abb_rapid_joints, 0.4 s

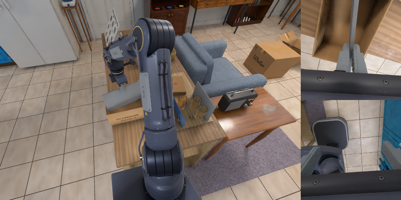R joints -10 4 -2 63 -22 114 -1, 370 -318 595, 0 0 -100, 0 -100 0, 110. L joints 79 20 -32 89 19 58 -101, -30 643 238, 1 -3 -100, 26 -96 3, 5. Torso joints 582. Base. Head 76 52. Camera -11 74 829, 15 60 -78, 97 -25 0
T_ROB_R: MoveAbsJ [-9.9,4.2,-2.3,62.9,-21.6,114.1,-1.1], vmax, fine, tool0;
T_ROB_R: g_MoveTo 110.0;
T_ROB_L: MoveAbsJ [78.7,19.7,-32.5,88.6,19.5,58.3,-100.7], vmax, fine, tool0;
T_ROB_L: g_MoveTo 5.0;
Set_torso [581.6];
Set_base [0.0,0.0,0.0];
Set_head [75.7,51.6];

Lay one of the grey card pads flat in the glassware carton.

T_ROB_L: MoveAbsJ [82.2,28.4,-28.2,89.7,19.2,57.4,-113.8], vmax, fine, tool0;
T_ROB_L: g_MoveTo 0.4;
Set_base [0.1,0.0,0.0];
